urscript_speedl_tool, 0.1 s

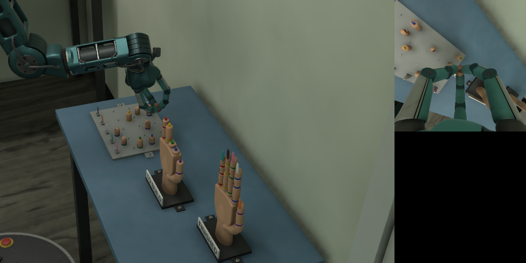R -68 951 1445, 35 93 10, 52 -10 -85, 8, tips 0 -13 151, 11 6 151, -9 5 150. Base. Camera 1088, 3 58 81, 100 -5 0

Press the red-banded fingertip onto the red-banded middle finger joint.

speedl(in_tool([-0.011, 0.075, -0.081, -0.43, 0.52, -1.73]), a=5)
rq_move(168)
set_thumb([0.000, 0.000, 0.000])
set_index([0.000, 0.000, 0.000])
set_middle([0.000, 0.000, 0.000])
set_base([0.000, 0.000, 0.00])
